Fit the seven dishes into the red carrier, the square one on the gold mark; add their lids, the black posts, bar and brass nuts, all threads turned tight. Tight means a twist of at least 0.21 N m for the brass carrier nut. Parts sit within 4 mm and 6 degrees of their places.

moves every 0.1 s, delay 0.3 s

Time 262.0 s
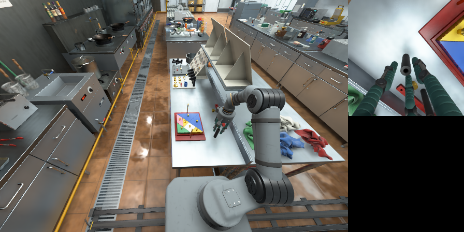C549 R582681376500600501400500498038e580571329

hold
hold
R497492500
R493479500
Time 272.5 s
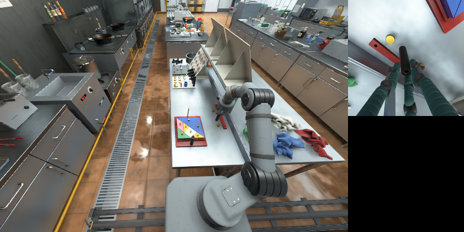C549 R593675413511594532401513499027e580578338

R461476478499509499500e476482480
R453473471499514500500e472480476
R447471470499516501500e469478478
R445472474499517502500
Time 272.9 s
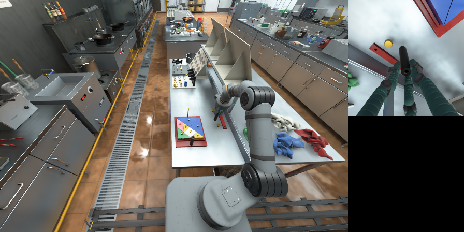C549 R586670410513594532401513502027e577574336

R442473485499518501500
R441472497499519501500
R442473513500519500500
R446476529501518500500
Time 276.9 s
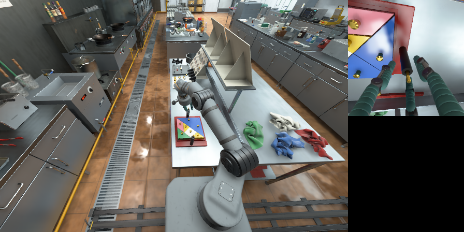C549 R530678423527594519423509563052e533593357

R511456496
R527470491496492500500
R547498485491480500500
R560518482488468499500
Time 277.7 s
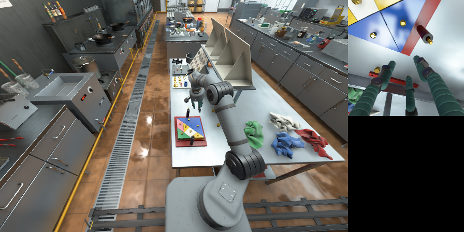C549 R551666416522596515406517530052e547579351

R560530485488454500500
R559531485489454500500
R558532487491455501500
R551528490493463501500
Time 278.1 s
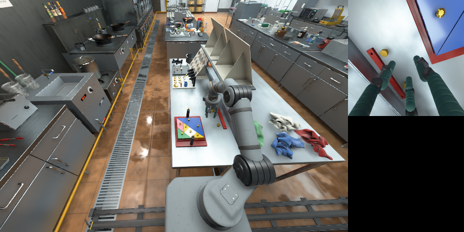C549 R577678409516598510410519461052e565581348

R539521495495477501500
R523514498497489501500
R509506500
hold
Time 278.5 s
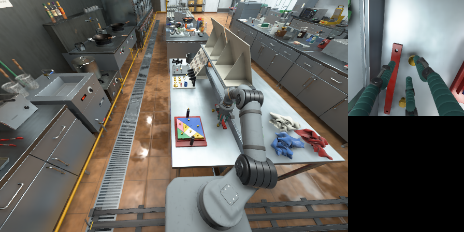C549 R600691404511599505447510416052e582587349

R500499499
hold
R501501500
R501503500500500499500
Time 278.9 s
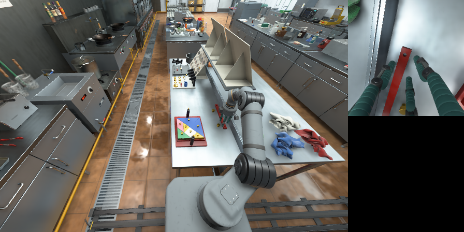C549 R605693403510599504452508413052e586591351

R502508500
R502514500e502512500
R502515500
R501512500
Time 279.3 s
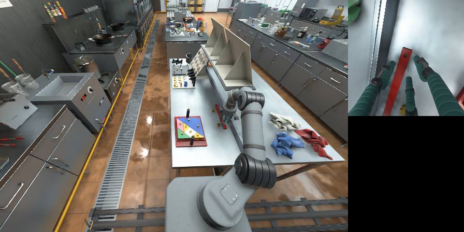C549 R605694403511599504452509413052e586591351

R501508501
hold
hold
hold
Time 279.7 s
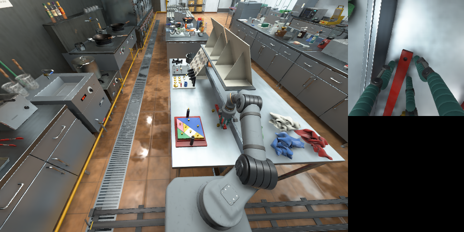C549 R606700403511599504451508413052e587596351

hold
R499500500500500500474
hold
R500500500
hold
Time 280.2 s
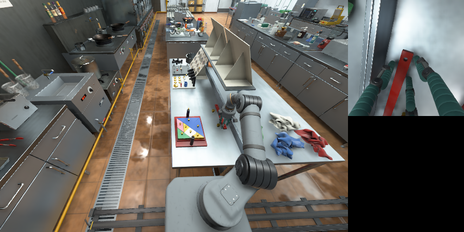C549 R606701403511599504452509413052e587597351

hold
hold
hold
hold
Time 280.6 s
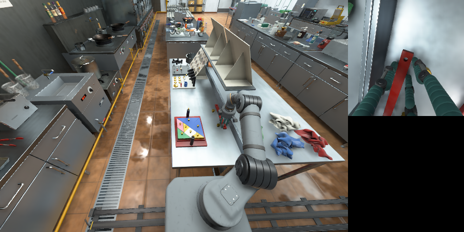C549 R606701403511599504452509413040e587597352

R500497500
R499491500
R498484500
R498479498
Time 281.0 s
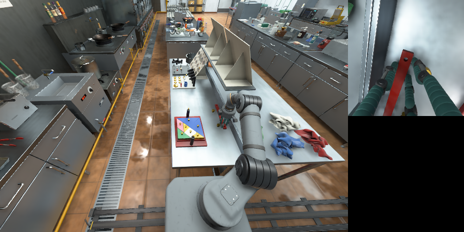C549 R606700403511599504451508413039e587596352

R498481499
hold
R500499500500500500500
hold
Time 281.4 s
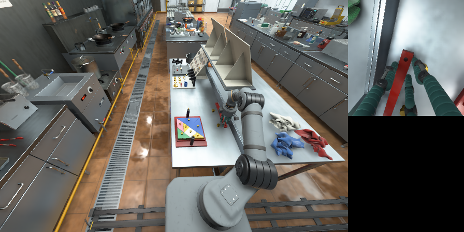C549 R605693403511599504452509413039e586592350

hold
R490488498
R479477495
R467467489
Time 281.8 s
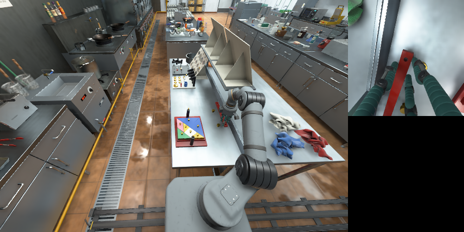C549 R605692403511599504452509413039e586591350

R458465482
R452466478500499501500
R451469475
R450473473499500502500e477475477
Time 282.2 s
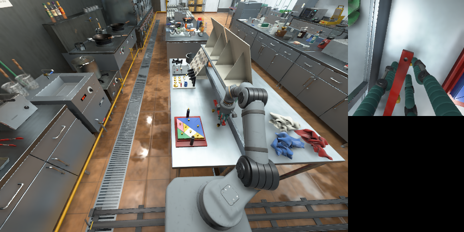C549 R594682400511599505452510413038e582582346

R449476472e477479477
R448479470e477481476
R448481469499499501500
R448484467499499502500
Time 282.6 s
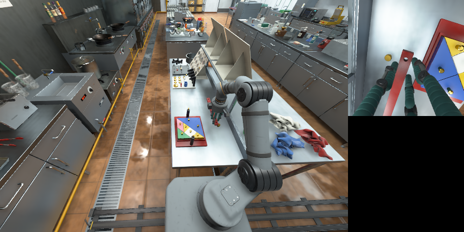C549 R573669389510599506452510413038e571568335

R447487467
R447492466
R450496467499500501500
R460501474
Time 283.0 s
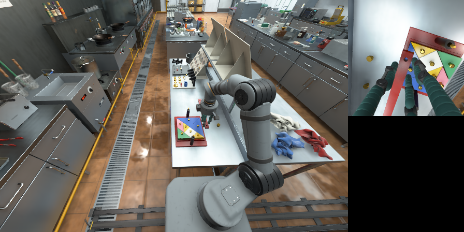C549 R551661376508599506453509412038e561560324

R474505483
R487505492
hold
hold
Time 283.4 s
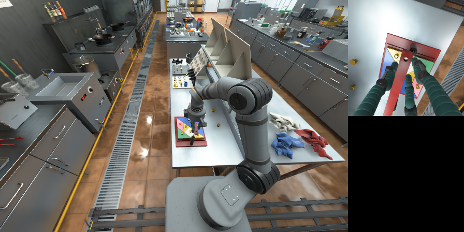C549 R532660364508600505453508412039e553556317

R500499500500500501500
hold
R500500500
R500501500
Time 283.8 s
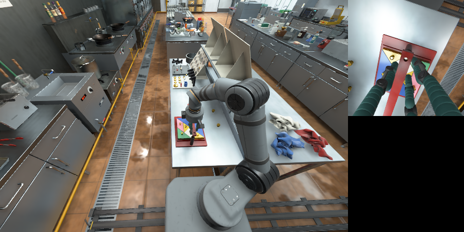C549 R530661362507600504453507412038e551556317

R500504501
R499506501
R499506501
R500505501
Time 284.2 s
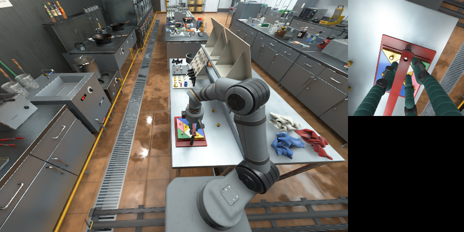C549 R530662362506600504453507412038e551556317

R500504500
R500505500
R500506500
R500507500
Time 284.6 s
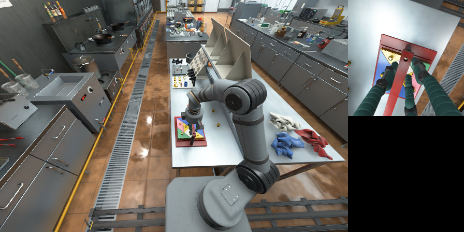C549 R530664363506600504453507412038e550557318

R501506500
R501505500
R500503500
R499502501500500500500
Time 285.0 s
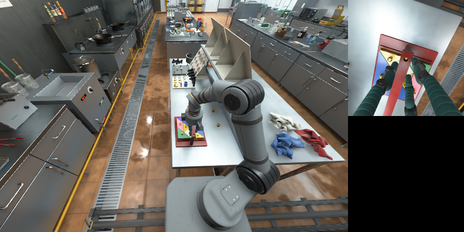C549 R530667363506600504453507412038e550558319

R498502500
hold
R498503499
R499503498
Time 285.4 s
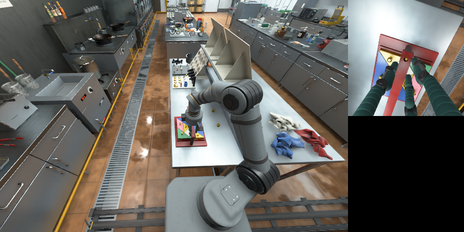C549 R530668363506600504453506412038e549559320

R501503499
R502501501
R501502501
R499505501
R499506500
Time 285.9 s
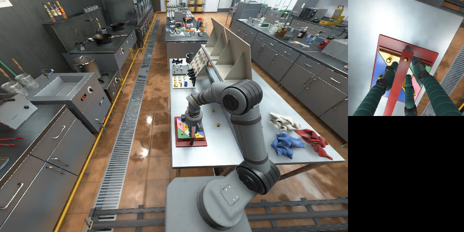C549 R530669362506600504453507412038e549559320

R499506500
hold
hold
hold
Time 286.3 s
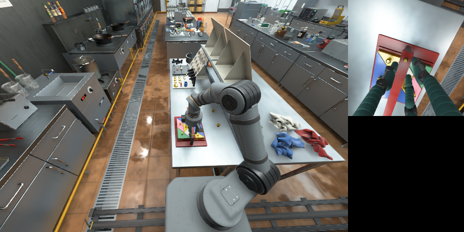C549 R529671362506600504453506412038e549560321

R501501500500500500513
hold
hold
hold
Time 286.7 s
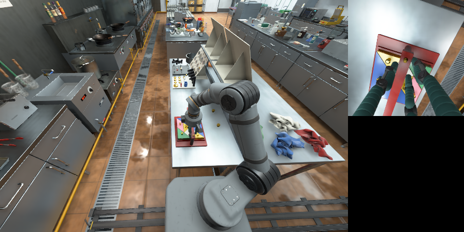C549 R529671363506600504453506412038e548560321

hold
hold
R499491500
R498475500e505492490
R505470507500499499500
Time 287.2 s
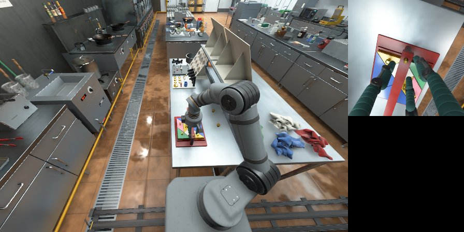C549 R530672362506600504453506412052e549560321

R520477519502498498500
R533491535503496496500
R540505546503494494500
R541514551503491493500
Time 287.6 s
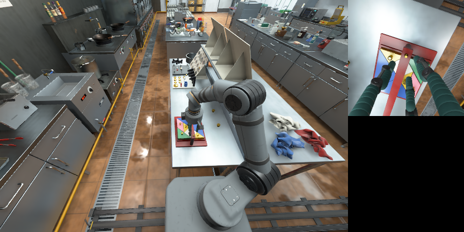C549 R530663364507600504454507412052e551558319

R541517552503489493500
R540518554503489493500
R538519555503489493500
R536520557504488493500e507531535
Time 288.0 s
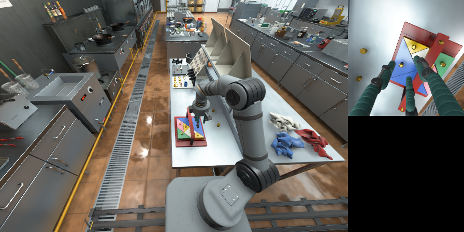C549 R546663381513599509462513408052e555561327

R535520557504488492500e507534532
R535521556503489492500
R534523556503489492500
R534525557503488492500
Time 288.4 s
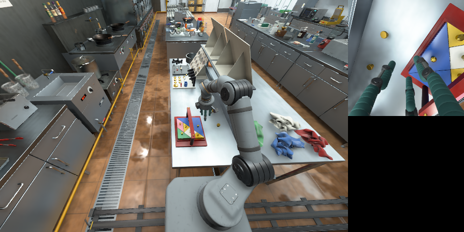C549 R562671404521597514480519404052e558572343

R534525554503489492500
R532523544503492493500
R528519531504495495500
R519512518503497497500
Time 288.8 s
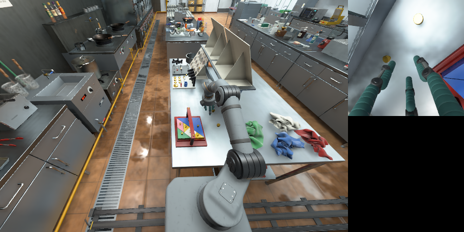C549 R578681428528594520498522402052e560589358

R509505508
R501501503502499499500
hold
hold
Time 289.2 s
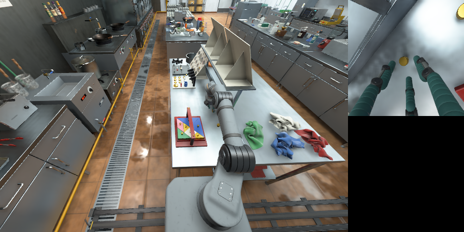C549 R589689441533591524507523403052e562603367

hold
R502504502
R504509504
R506516505500501500500
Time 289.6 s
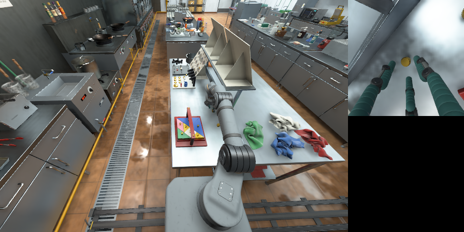C549 R590689442534591526508525403052e562604367

R507520506
R506518505
R505513504
R503506502
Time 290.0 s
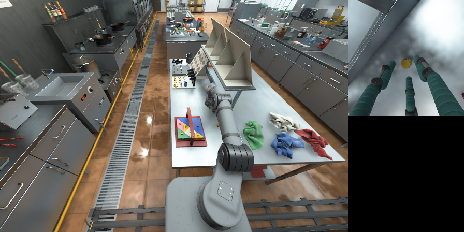C549 R591693443534591526508525403052e563608368

R501502501
hold
hold
hold
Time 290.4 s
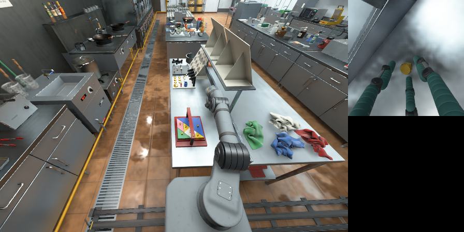C549 R594699444534591526508525403052e563614369

hold
R500500500500500500462
hold
hold
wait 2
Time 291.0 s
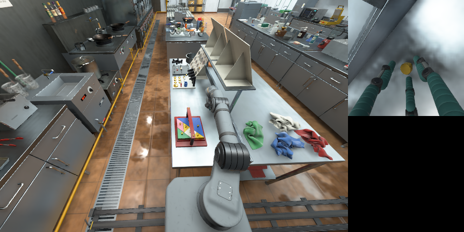C549 R593698445534590526508525403051e563614370

hold
hold
hold
hold
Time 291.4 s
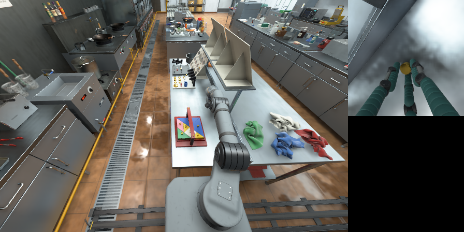C549 R593699445534590526508525403029e563614370

hold
R495494498
R486485493500499500500
R474474488500497501500e496466487
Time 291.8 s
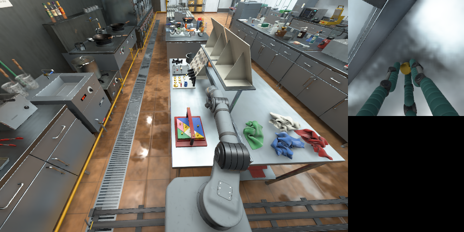C549 R593699445534590526508525403028e563614370

R463466483500495501500
R456463482499493501500
R452462483498492500500
R452462484498491500500
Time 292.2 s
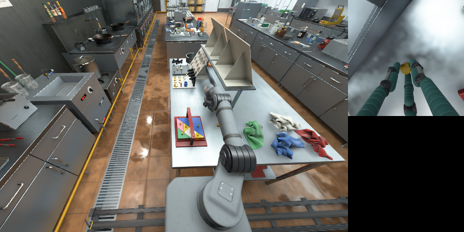C549 R585691441533590528511526404028e562606367

R451462486498491500500
R451464485498491500500
R448467485499490499500
R446473483499490499500
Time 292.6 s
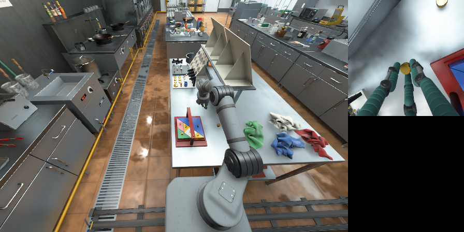C549 R565674434529590532523525406028e554588358

R444479482499491499500e475486483
R450489483500493500500
R464499487500496501500
R479505492500498501500
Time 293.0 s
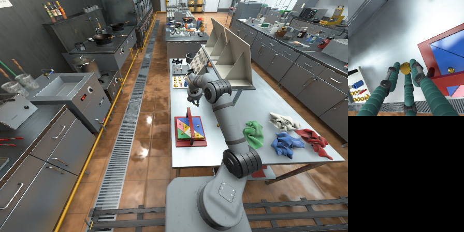C549 R543661428525590535536524410028e544576351

hold
hold
hold
R500499500
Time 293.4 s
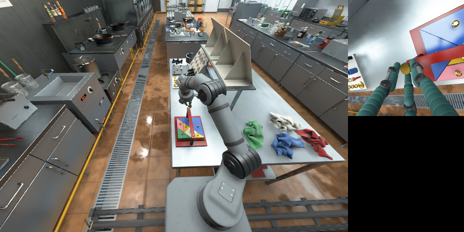C549 R529660423523590536541525412028e537574346

hold
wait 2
R499500500
hold
hold
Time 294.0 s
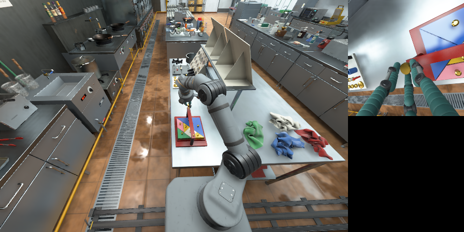C549 R529660423523590536541525412028e537574346

hold
R501502499499500501500
R502504499498500503500
R502505499
R501504500
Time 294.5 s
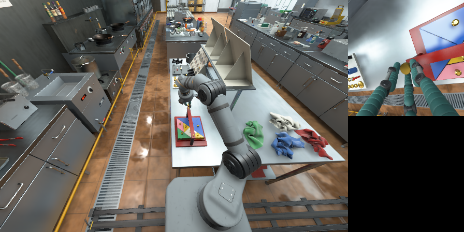C549 R529660423523590536541525412028e536574346

R500505499
R499505499
R500506500
R500505500
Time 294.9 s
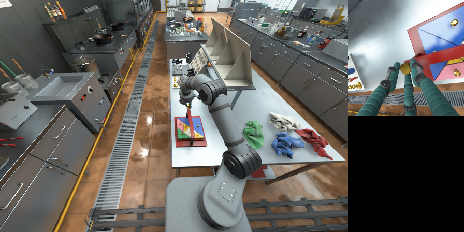C549 R529662423520592535540525412028e538575347

R500503500
hold
hold
R500501500499508501504
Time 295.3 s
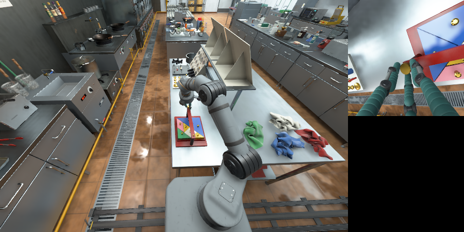C549 R529665422520592535540524412028e537576347

R500501500498519501500
R500501501497535503500
R500501501497549505500
R499500501498555507500
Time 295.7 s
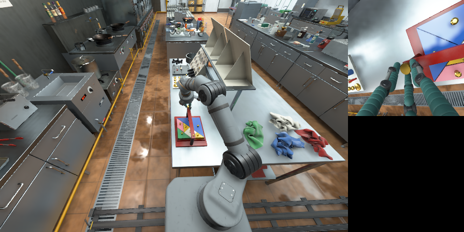C549 R529665423521592533537524410028e536576348

R499500501501555508500
R499500500507554510500e503519516
R500500500511554511500
R500500500511554511500
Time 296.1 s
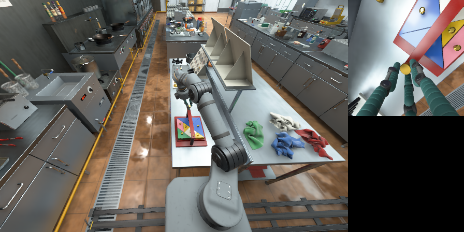C549 R529665422530595510473518406028e528585360

R500500500508556511500
R499499500506556510500
R500499500505556509500e518506500
R500499500503556508500
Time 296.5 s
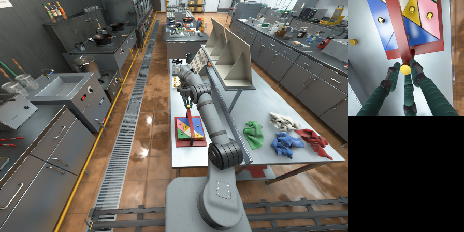C549 R529665423517598502411517457027e531590365

R499499500501556507500
R499499500501556504500
R499499500502556501500e506506498
R499499500502556500506
